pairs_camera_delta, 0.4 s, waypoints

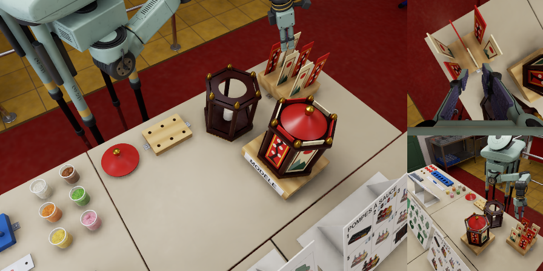R 295 -335 985, 32 50 80, 8 83 -55, 29. Base. Camera 902, 2 -55 -84

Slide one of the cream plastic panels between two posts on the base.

position x=+52 y=-78 z=+48 rotation rx=+3.4 ry=-5.1 rz=-25.2 | base forward=+0 left=+0 turn_left=+0.0
